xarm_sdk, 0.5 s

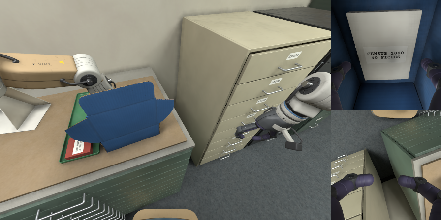R 343 -284 153, 12 21 -97, 0 98 21, 34, tips 0 -26 130, 0 25 131. L 482 167 65, 10 -22 -97, 92 40 0, 113, tips 0 65 146, 0 -65 147. Base. Head 0 46. Camera 98 -1 552, 69 0 -72, 0 -100 0
right.set_servo_cartesian([343.5, -284.1, 152.9, 167.7, 6.9, 178.4])
right.set_gripper_position(230)
right.move_thumb(0.0, -25.6, 130.1)
right.move_index(0.0, 25.1, 130.8)
left.set_servo_cartesian([482.5, 166.7, 64.8, 179.8, 13.9, 113.5])
left.set_gripper_position(763)
left.move_thumb(0.0, 64.9, 146.2)
left.move_index(0.0, -64.9, 146.7)
base.move(0.0, 0.0, 0.0)
head.move(0.0, 45.8)

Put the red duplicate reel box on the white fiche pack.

right.set_servo_cartesian([343.5, -284.1, 153.0, 167.8, 6.9, 178.4])
right.set_gripper_position(233)
right.move_thumb(0.0, -26.0, 130.2)
right.move_index(0.0, 25.2, 130.8)
left.set_servo_cartesian([477.6, 177.0, 144.6, 180.5, 14.2, 115.2])
left.set_gripper_position(764)
left.move_thumb(0.0, 65.7, 146.2)
left.move_index(0.0, -64.5, 146.7)
head.move(-0.2, 45.7)
